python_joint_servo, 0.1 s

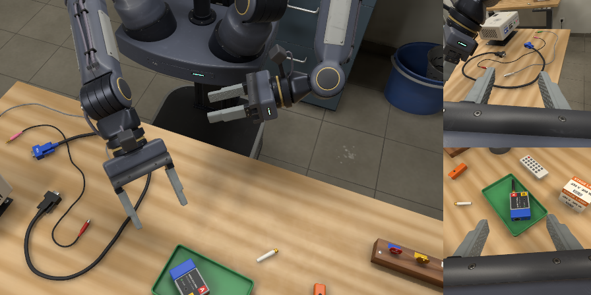R joints -27 64 2 51 4 29 149, 692 184 942, 50 59 -63, 76 -65 0, 80. L joints 42 18 17 106 57 69 -141, 465 212 993, 37 -89 -26, -92 -31 -24, 60. Torso joints 419. Camera 960 388 1605, -54 -17 -82, -32 95 1
right.servo_j([-0.476, 1.111, 0.039, 0.887, 0.064, 0.498, 2.607])
right.gripper.move(0.080)
left.servo_j([0.726, 0.319, 0.294, 1.854, 0.993, 1.206, -2.460])
left.gripper.move(0.060)
torso.move(0.419)

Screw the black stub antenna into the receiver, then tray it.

finish()
